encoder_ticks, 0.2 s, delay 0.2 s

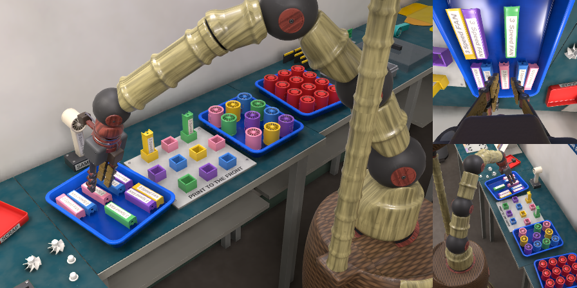R joints -61 27 9 90 -22 39 -127, 431 596 864, 34 15 -93, -39 92 0, 30. Torso joints 46. Base. Camera -565 781 1660, 72 -38 -58, -47 -88 -1
1352,2360,2145,3068,1801,2486,608,30,46,0,0,2048

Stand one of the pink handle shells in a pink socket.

1352,2362,2147,3067,1800,2483,609,30,46,0,0,2048
